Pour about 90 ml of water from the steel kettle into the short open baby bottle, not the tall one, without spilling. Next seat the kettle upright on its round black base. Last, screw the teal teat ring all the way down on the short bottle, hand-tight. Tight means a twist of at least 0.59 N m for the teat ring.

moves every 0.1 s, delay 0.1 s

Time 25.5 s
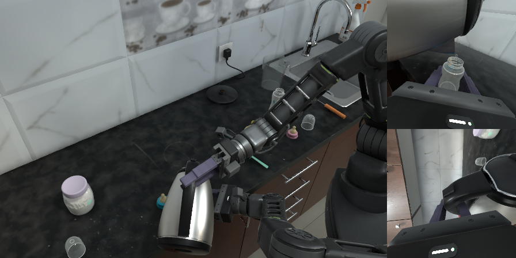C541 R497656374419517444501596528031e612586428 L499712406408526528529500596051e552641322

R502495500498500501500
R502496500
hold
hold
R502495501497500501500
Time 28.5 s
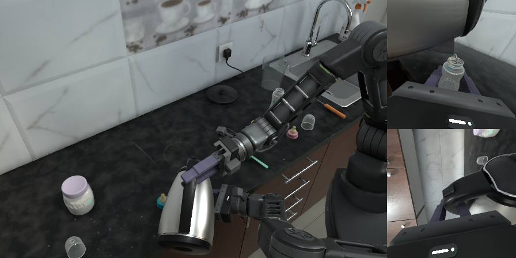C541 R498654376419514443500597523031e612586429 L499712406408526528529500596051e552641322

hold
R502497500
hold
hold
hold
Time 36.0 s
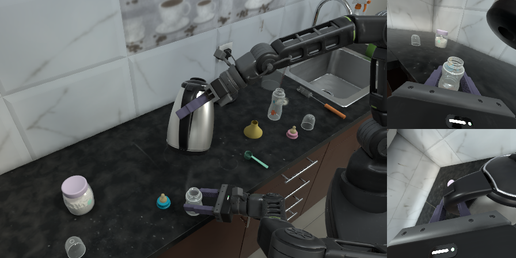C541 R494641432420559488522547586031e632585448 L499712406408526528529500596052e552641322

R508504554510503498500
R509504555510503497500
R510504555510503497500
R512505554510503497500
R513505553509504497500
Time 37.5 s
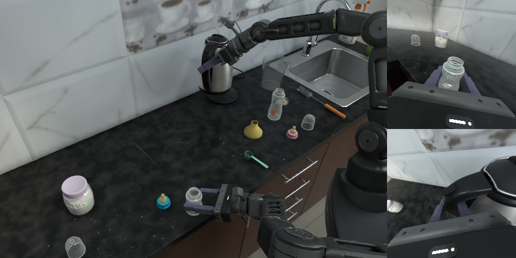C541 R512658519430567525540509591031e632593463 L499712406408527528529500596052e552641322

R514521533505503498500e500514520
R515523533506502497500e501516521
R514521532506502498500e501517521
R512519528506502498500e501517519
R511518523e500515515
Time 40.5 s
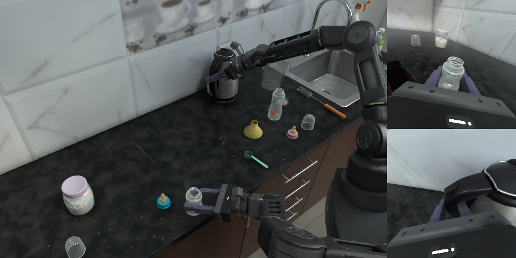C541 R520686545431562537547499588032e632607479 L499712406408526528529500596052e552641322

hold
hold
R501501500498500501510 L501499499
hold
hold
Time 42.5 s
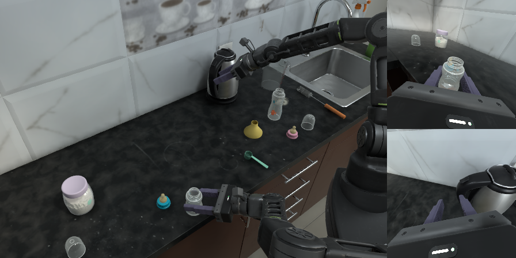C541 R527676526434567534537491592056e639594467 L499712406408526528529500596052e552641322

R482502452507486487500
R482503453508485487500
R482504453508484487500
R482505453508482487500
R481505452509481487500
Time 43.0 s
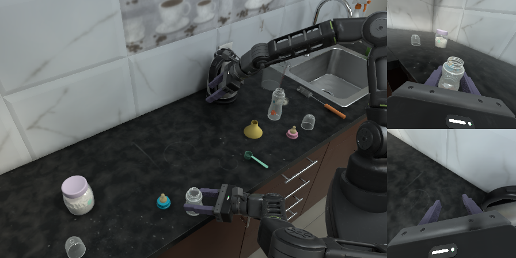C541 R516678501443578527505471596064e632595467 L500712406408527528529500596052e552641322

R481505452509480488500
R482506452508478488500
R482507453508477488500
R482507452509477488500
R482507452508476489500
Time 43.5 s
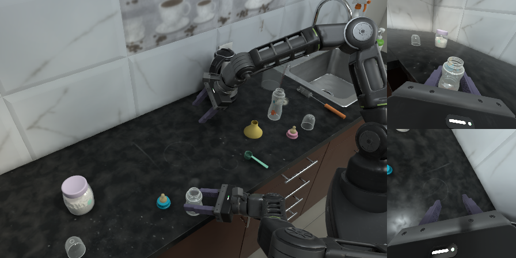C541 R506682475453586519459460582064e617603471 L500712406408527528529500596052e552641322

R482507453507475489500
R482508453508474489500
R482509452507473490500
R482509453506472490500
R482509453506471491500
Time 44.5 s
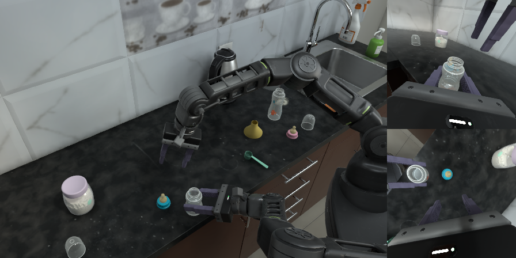C541 R485694423478597503403478488064e578623448 L500712406408526528529500596052e552641322

R489508469502479496500e481514465
R493505480501486498500e488511476
R497502489500492499500
R499500496
hold
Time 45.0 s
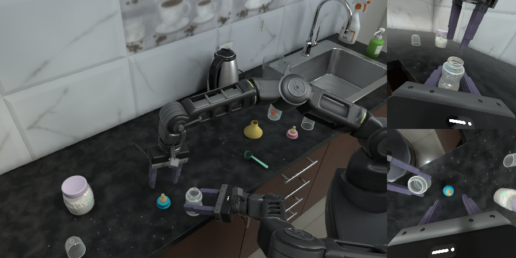C541 R480698410484599500410485459064e572628437 L500712406408526528529500596052e552641322

hold
R501499500
R501502500500500500496
R501507499500500499500
R501515499500500498500e495507491
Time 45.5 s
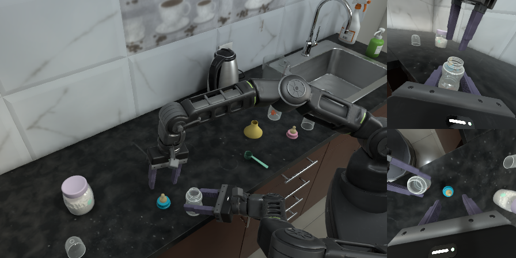C541 R480699410484599500410485459064e571629437 L500712406408526528529500596052e552641322

R501524499500500497500e492512487
R500529498500500496500e491521487
R500531499500500496500
R501529499500500497500
R501524499500500498500
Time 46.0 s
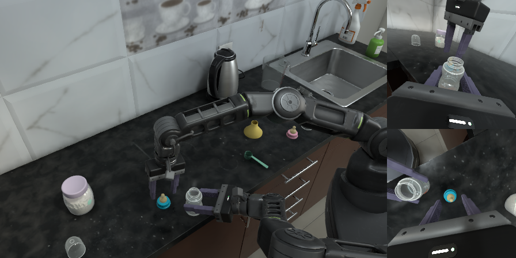C541 R479714410491600499409491459060e567639431 L499712406408527528529500596052e552641322

R501517499501500498500
R501513500
R502509500
R502505501
R501502500
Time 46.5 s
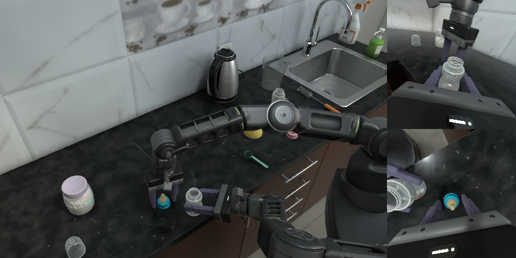C541 R479722410493600500409494459060e566644429 L499712406408526528529500596052e552641322

hold
hold
R502499499500500500460
R502499500500500500460
R501499500500500500460
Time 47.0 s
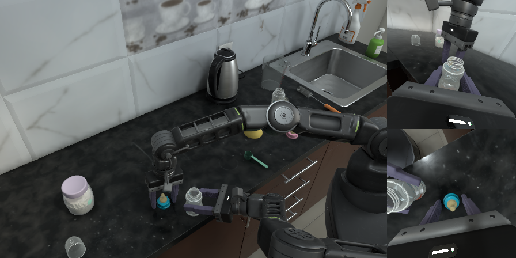C541 R479723410493600500409494459060e566644428 L499712406408526528529500596052e552641322

R501499500
hold
R502499500500500500460
R502499500500500500460
R501501500500500500490
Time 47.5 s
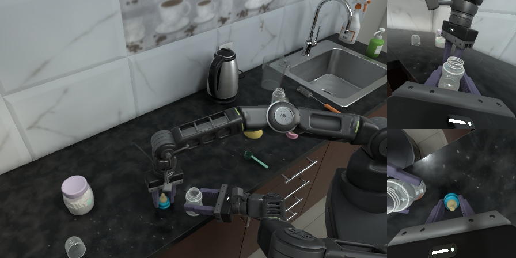C541 R479722410494600500409494459041e566644428 L500712406408526528529500596052e552641322

R501501500500500500490
R501501500500500500490
hold
hold
hold
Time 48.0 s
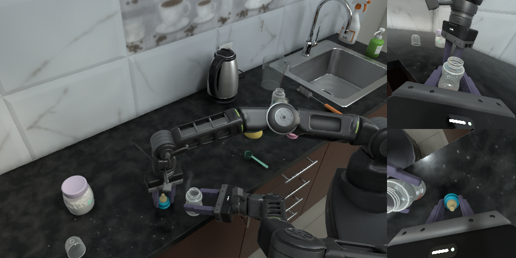C541 R479722410494600500409495459041e566645427 L499712406408526528529500596052e552641322

hold
R502496500499499501500
R503489499499497501500
R505478499500495500500
R506470499500492500500
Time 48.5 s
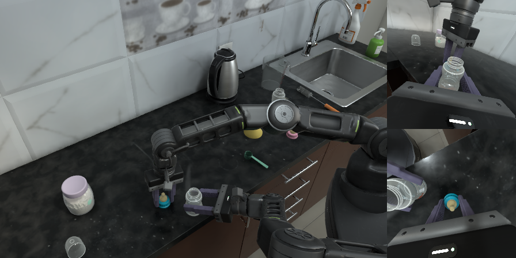C541 R480719410493600499410494456041e567641430 L499712406408526528529500596052e552641322

R508462499501487500500
R511458498501483499500e506476497
R514461497501477498500e509472494
R517467496501472498500e511472495
R522477496501469498500e512475503
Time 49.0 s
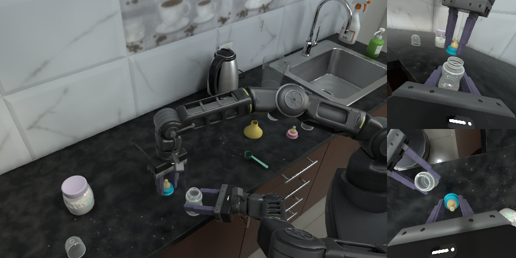C541 R486698408495600499434496425041e571626430 L499712406408526528529500596052e552641322

R526485495502466498500e512479510
R528492495502464498500e512482514
R528497495501463498500e511485514
R525501494501466498500
R521503495501470499500
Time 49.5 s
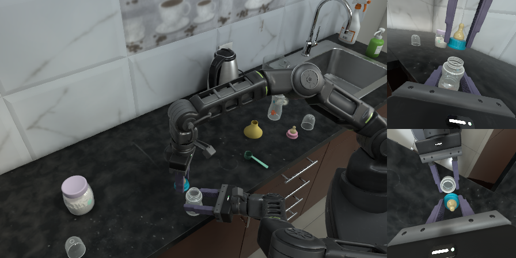C541 R498694406498600499489499401041e579615438 L500712406408526528529500596052e552641322

R516505497500476499500
R511505498500482499500
R506504499500489499500
R503503499500495500500
R502501499500498500500
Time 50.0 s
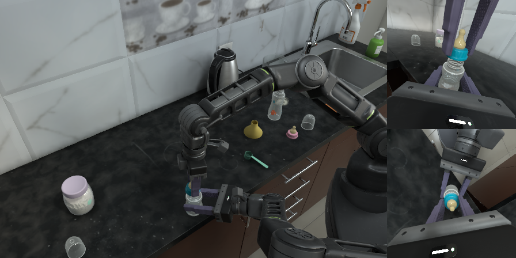C541 R504697405500600499524499403041e580614441 L499712406408526528529500596052e552641322

hold
hold
hold
R501501500
R501502500
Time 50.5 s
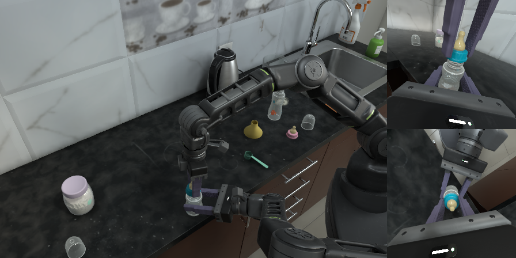C541 R504697404500600499525499403041e580614441 L499712406408526528529500596052e552641322

R502504500501500500500
R502505500
R501506499
R501506500
R501507500
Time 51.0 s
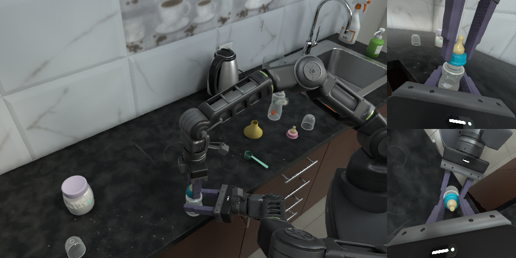C541 R505699404500600500526500403041e580615441 L500713406408527528529500596052e552641322

R501508500500504501500
R501508500500522501500
R501508500500541500500
R501508499500550500500
R500503500500551501500e502494491
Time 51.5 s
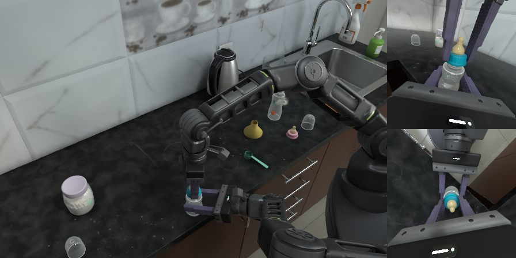C541 R505701404500600500484500401041e580614439 L499712406408527528529500596052e552641322

R502500500499550500500
R502500500499550500500
R501500500500551500500
R501500500500551500500e500495489
R501500500499550500500
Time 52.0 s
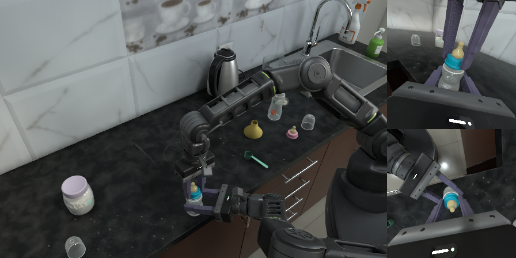C541 R504701404499600500409500458041e581611434 L500712406408527528529500596052e552641322

R502500500499550500500
R502500500500551500500
R502500500500551499500e499501496
R502501500500550499500e498504501
R501501500500550500500
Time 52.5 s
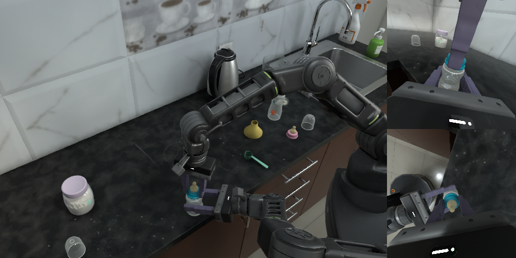C541 R505701404500600500415500552041e581610432 L500712406408526528529500596052e552641322

R501500500500551500500e499502501
R502500500499551500500
R501501500499550500500e499501501
R501501500500550500500
R501501500500551500500e499502500
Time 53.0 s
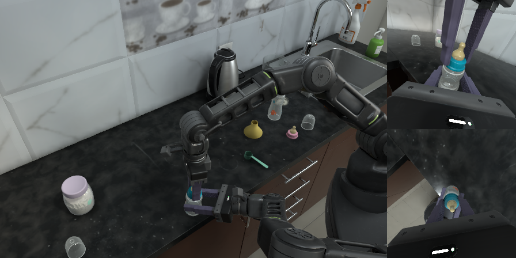C541 R505701405500600500504500600041e581609432 L500712406408526528529500596052e552641322

R501500499500551500500
R501500499500550500500e499502501
R501500499500551501500
R501500500500551500500e499502499
R501500499501550499500e497505500
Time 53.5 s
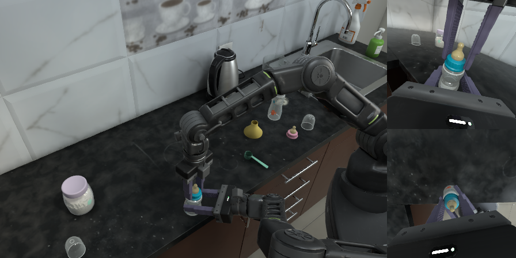C541 R505701405499600499580501560041e582609432 L499712406408526529529498596051e552641322

R501500499501551499500
R501500499501551499500e498502497
R502500499501550499500
R501500499501550499500
R501499498500551499500
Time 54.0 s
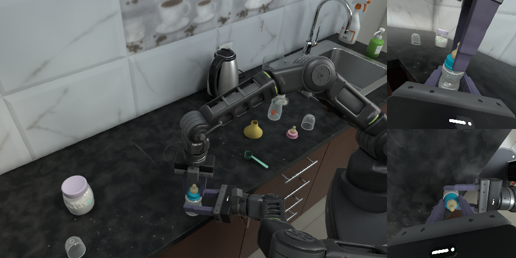C541 R505702405499600500595500468041e582609431 L499713406408527528529499596051e552641322

R501499498500547500500
R501499499500529500500
hold
hold
hold
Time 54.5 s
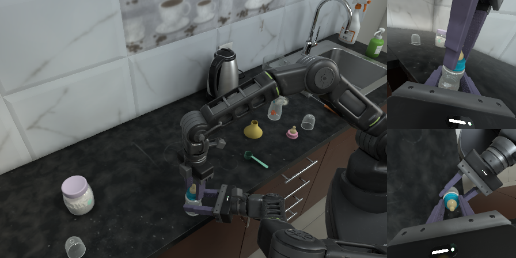C541 R505702405500600499564500423041e583608429 L499712406408527528529499596051e552641322

R501499499501500500514
hold
hold
hold
hold
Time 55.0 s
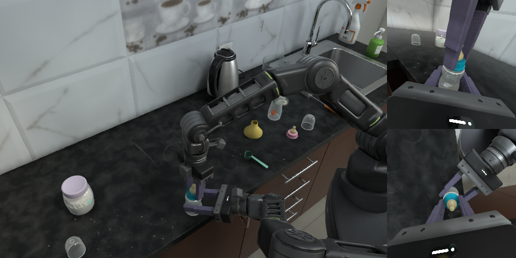C541 R505702405499600500563500423045e582608429 L499712406408527528529499596051e552641322

hold
R501499500500488500500
R501499500500467500500
R501499500500453500500
R501499500501449500500
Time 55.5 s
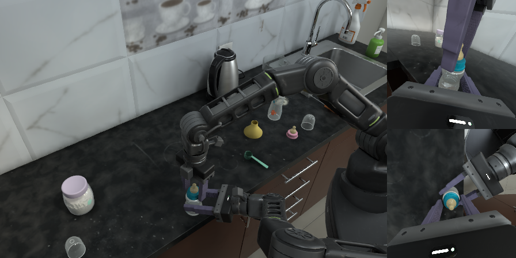C541 R505701404500600500590500457055e582609431 L499712406408526528529500596051e552641322

R501500500501449500500
R501500500500449500500
R501499500500450501500
R501499500500450501500
R501499500500449500500
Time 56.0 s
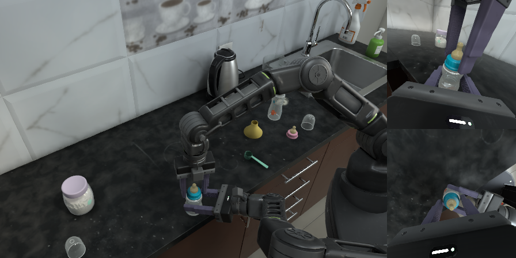C541 R505702404499600500591501542055e581612436 L499712406408526528529500596051e552641322

R501499500500449500500
R501499499500449500500
R501500499501449500500
R501499500500449501500
R501499500500449500500
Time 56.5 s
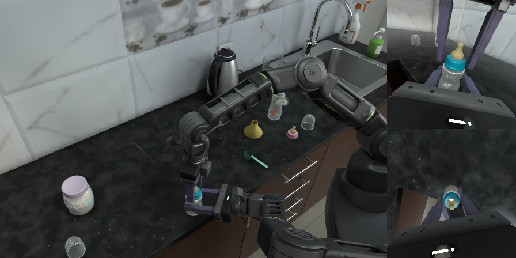C541 R505701404500600500505500600055e580615441 L499712406408526528529500596051e552641322

R501499500500450500500
R501500500500450500500
R501499500500449501500
R501499500500449501500e500499499
R501499499501449500500
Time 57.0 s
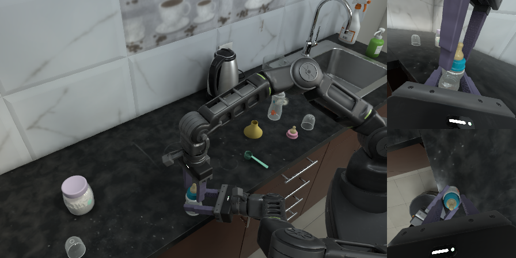C541 R505702405499600500426500568055e579617443 L499712406408526528529500596051e552641322

R501499499501449500500e499501498
R501500501500449500500
R501499500500450500500e499502500
R501499500500450500500e499500498
R501499499500449500500e499500498
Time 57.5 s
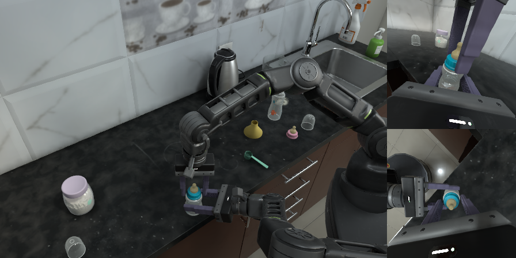C541 R505702404500600500403500477055e579618443 L499712406408526528529500596051e552641322

R501499500501449500500e499500498
R501499500501449500500
R501499500500449500500e499501499
R501500500500449500500
R501499499500461500500
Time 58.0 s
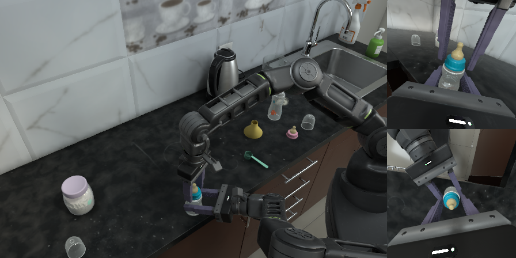C541 R504702405500600500466500406055e579618443 L499712406408526528529500596051e552641322

R502499500500482500500
hold
hold
R501500499500500500460
R501500499500500500460
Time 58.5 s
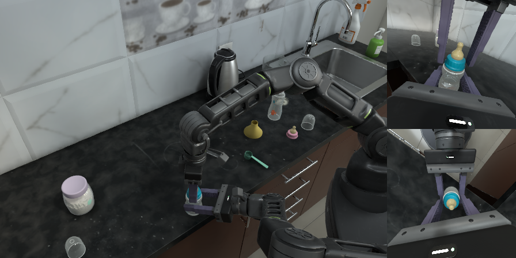C541 R505701404500600500491500400055e579619444 L499712406408526528529500596051e552641322

R501499500500501500460
R501499500500501500460
R501499499500500500460
R501499499500500500490
R501499500500500500490
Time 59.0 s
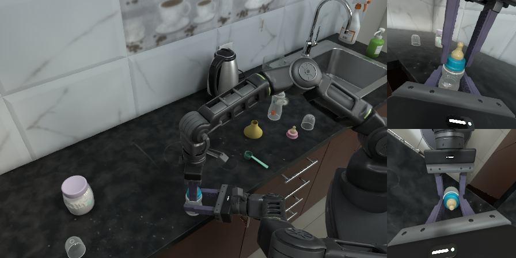C541 R505702404500600500491500400041e578619444 L499712406408526528529500596051e552641322

R501499500500500500490
hold
hold
hold
hold
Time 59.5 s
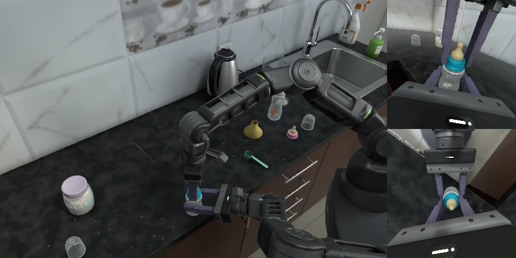C541 R505702405500600500491500400041e578619444 L499712406408527528529500596051e552641322

R501499499500522500500
R501499499500544500500
R501499499500550500500e502493491
R501499500500551500500
R501499500500551500500
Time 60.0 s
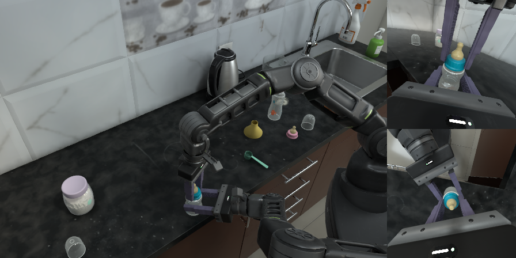C541 R505702404500600500434500424041e579616441 L499712406408527528529500596051e552641322

R501499500500551500500
R501499499500551500500
R501499499500551500500
R502499500500551499500e500495489
R502499500500551499500
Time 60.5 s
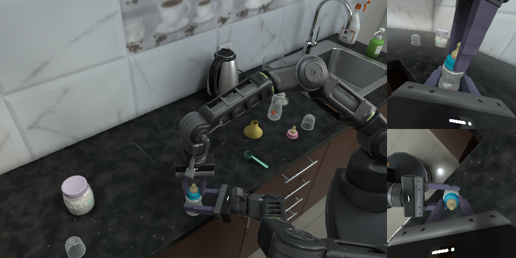C541 R504702404499600500401499513041e580612437 L499712406408527528529500596051e552641322

R501499499500551500500
R501499499500551500500 L500499500500500501500
R502499500499551500500 L501499500
R502499499499551500500
R502499499499551499500
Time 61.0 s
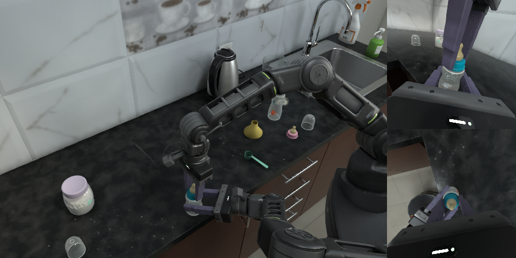C541 R505702405499600500456499590041e582610433 L500712406408526528530501596051e552641322

R501499499499551499500e498501496
R501499499499551500500e498503501
R501499499499552500500
R502499499499552500500e499502501
R501499499499551500500e499502504
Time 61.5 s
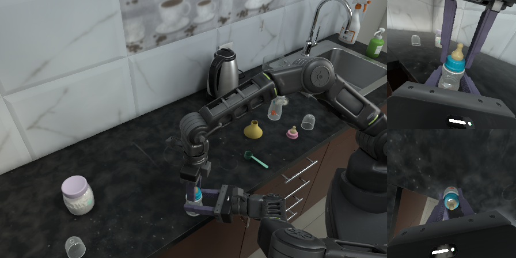C541 R505702405500600501551499586041e581610432 L500712406408526528529501596051e552641322

R501500499499551500500
R500499499499553500500e499502500
R500499499499554501500
R500500500500550501500e500501500 L501498500500497500490
R501500499500532500500 L501498499500497501490
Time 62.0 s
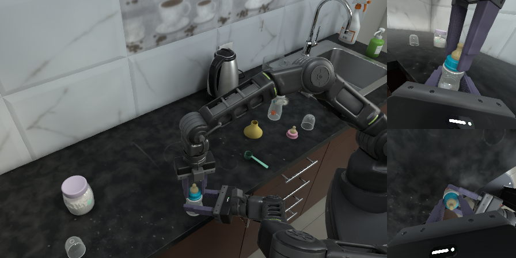C541 R505702404500600500600500510041e581610432 L500712406409526531532500595051e552640321

R500501500500514500500 L500498498500497501490
hold
R501500501 L501498499500497500500
L501498499
hold
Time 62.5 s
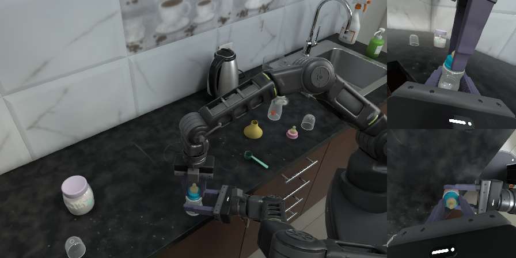C541 R505702404500600500600500491041e581610432 L500712406408526530531500595051e552641321

hold
R501501501500515501500
R501500501500527501500e499501502
R501500501500520500500
hold
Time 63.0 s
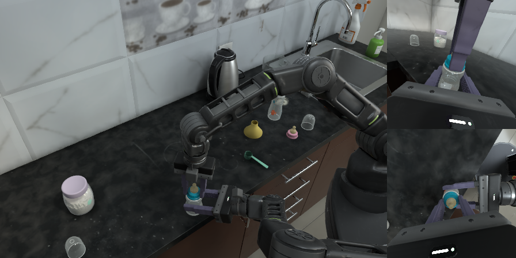C541 R505702404499600500595501470041e581610432 L500712407408526530531500595051e552641321

R501501501500504500500
hold
hold
hold
R501502501500503500524 L500499498
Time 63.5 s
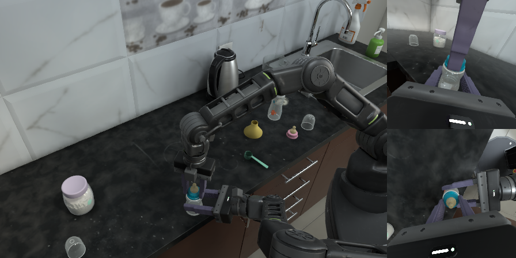C541 R505702404500600500595500468041e581610432 L500712407409526531532501595051e552640321

hold
hold
hold
hold
hold
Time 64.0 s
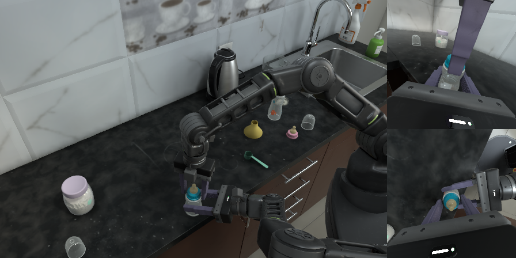C541 R505703404500600500594500466064e581610432 L499712406408526528529500596051e552641322

R501498500
R501495500
R501491500
R501485499
R502479499
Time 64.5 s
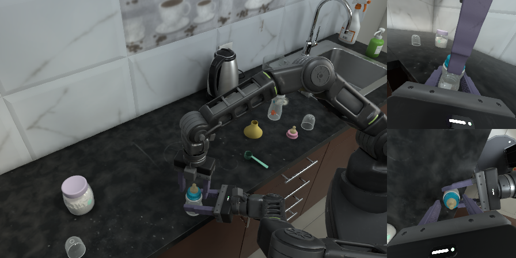C541 R505700405500600500594500466065e582609432 L499713406408526528529500596051e552641322

R503474501500500501500
R505471503500500503500
R511473505499500506500
R515476509499500509500
R520479513499500512500
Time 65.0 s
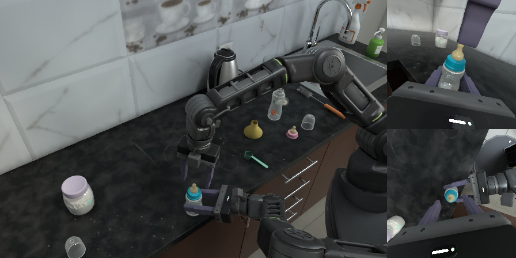C541 R508686406492600499594507466065e593599437 L499713406408526528529500596051e552641322

R523481513498500514500
R522484513498500514500 L501496499
R519487511499500512500 L499493498
R514490507499500508500 L492490494500498500500
R509494504499500504500 L484488489500496500500
